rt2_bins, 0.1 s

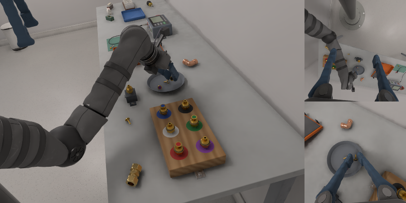R 710 -125 59, 59 6 -80, 20 -98 7, 15. L 340 -20 351, 0 0 -100, 41 91 0, 124. Camera 210 -630 522, 47 62 -63, 72 -68 -13

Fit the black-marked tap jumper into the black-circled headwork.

0 122 118 138 137 129 116 254 128 128 128 128 128 128 0
